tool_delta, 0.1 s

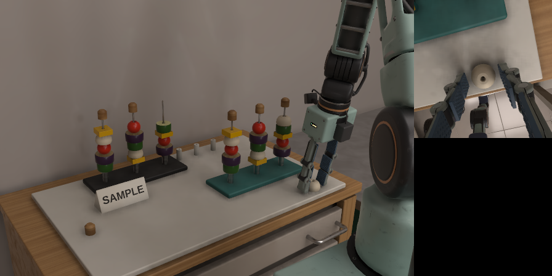R 244 479 937, -10 98 15, 81 -1 59, 49. Base. Camera 517, 0 37 93, 100 0 0

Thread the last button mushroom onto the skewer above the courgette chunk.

R499500501500501500489 B500500500
